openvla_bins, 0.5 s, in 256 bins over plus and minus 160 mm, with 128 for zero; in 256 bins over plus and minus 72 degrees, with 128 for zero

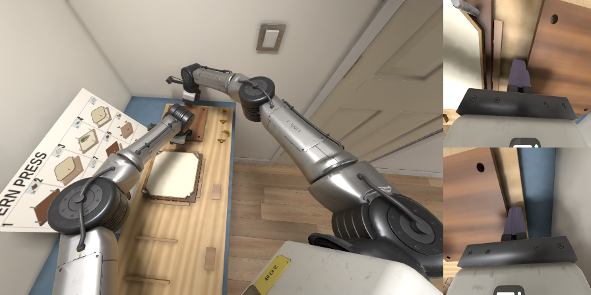R -171 -228 762, -29 43 85, 8 -88 47, 0. L -189 -27 652, -29 44 85, 8 -88 48, 0. Base. Camera 605, 0 -48 -88

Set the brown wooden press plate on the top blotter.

127 137 124 128 128 128 1 129 120 134 128 128 128 0 128 128 128
